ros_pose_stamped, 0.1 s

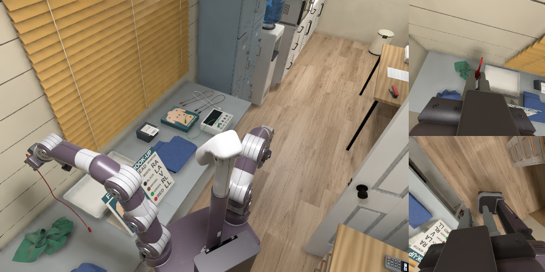R 228 -425 1179, 3 -3 -100, -98 -21 -2, 28. L 452 489 1429, 54 42 -73, 61 -80 -1, 10. Base. Camera -417 270 2253, 61 -36 -70, -47 -88 4
right_pose: {position: {x: 0.2282, y: -0.4248, z: 1.1787}, orientation: {x: 0.777, y: -0.629, z: 0.021, w: 0.003}}
right_gripper: {position: 0.0279}
left_pose: {position: {x: 0.4520, y: 0.4893, z: 1.4294}, orientation: {x: -0.883, y: -0.295, z: -0.345, w: 0.123}}
left_gripper: {position: 0.0105}
base: {forward: 0.0000, left: 0.0000, turn_left: 0.000}

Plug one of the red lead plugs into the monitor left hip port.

right_pose: {position: {x: 0.2283, y: -0.4247, z: 1.1787}, orientation: {x: 0.777, y: -0.629, z: 0.021, w: 0.002}}
left_pose: {position: {x: 0.4465, y: 0.4866, z: 1.4589}, orientation: {x: -0.871, y: -0.291, z: -0.373, w: 0.131}}
left_gripper: {position: 0.0004}
